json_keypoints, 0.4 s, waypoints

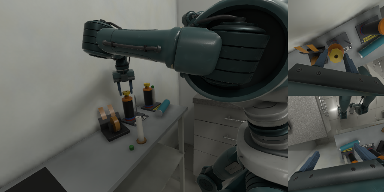R 304 -284 317, 0 0 -100, 0 100 0, 110. L 554 15 179, 11 -9 -99, -64 -77 0, 50. Base. Camera 15 519 385, 60 -74 -31, -79 -60 -11
{"right": {"points": [303.8, -284.4, 437.1, 303.9, -349.3, 317.1, 303.9, -219.3, 317.2]}, "left": {"points": [541.3, 26.2, 298.1, 532.0, -12.0, 179.5, 576.6, 41.7, 179.3]}, "base": [0.0, 0.0, 0.000]}

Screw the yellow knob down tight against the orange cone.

{"right": {"points": [303.8, -284.5, 437.0, 303.9, -349.4, 317.0, 303.9, -219.4, 317.1]}, "left": {"points": [537.5, 10.1, 297.9, 562.5, -19.9, 179.2, 546.0, 47.9, 179.1]}, "base": [-0.1, 0.1, 0.000]}
